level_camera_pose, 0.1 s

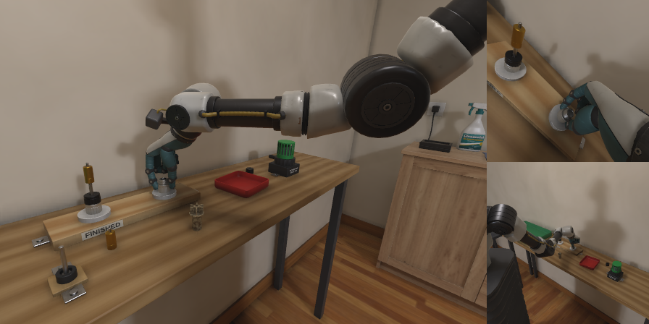R -182 220 528, 0 100 0, -86 0 51, 3, tips 1 34 124, 26 60 126, 6 44 70, -10 42 62, -21 41 56. Base. Camera 1068, 1 28 96, 100 -4 0
R454555382500600500414500551003t500500500i500500500m500500500r500500500l500500500 B500500500

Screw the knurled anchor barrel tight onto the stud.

R454555382500600500414500551000t516511497i495488495m500500499
